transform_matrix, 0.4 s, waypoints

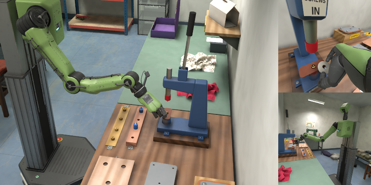R 708 -272 125, 34 30 -89, 67 -74 0, 22, tips 17 21 107, 17 72 108, 6 43 69, -10 41 61. Base. Camera 839 -1522 1053, -16 83 -54, 98 19 0
matrix: 0.659 0.670 0.343 0.708 0.597 -0.743 0.304 -0.272 0.458 0.004 -0.889 0.125; gripper: 0.022; thumb: 0.017 0.021 0.107; index: 0.017 0.072 0.108; middle: 0.006 0.043 0.069; ring: -0.010 0.041 0.061
base: 0.000 0.000 0.000

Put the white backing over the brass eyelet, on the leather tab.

matrix: 0.629 0.713 0.312 0.723 0.640 -0.702 0.313 -0.254 0.442 0.003 -0.897 0.122; gripper: 0.019; thumb: 0.017 0.022 0.106; index: 0.017 0.070 0.106
